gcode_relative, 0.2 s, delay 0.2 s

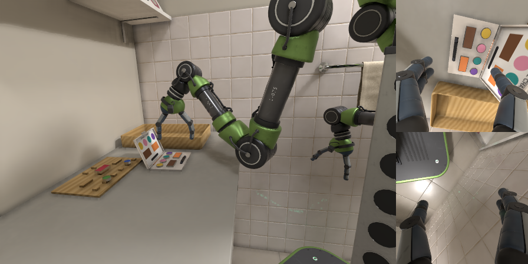R 175 -226 693, 31 0 -95, 95 0 31, 126, tips 0 -75 146, 12 74 147, -12 74 147. L 461 383 905, -1 -1 -100, 62 78 -1, 109, tips 0 65 146, 12 -62 147, -12 -61 147. Base. Camera -248 741 1130, 81 -52 -26, -56 -83 -5

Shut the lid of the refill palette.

T2 G91 G1 X18.2 Y16.4 Z8.9 A0.2 B-0.4 C1.4 S126.1
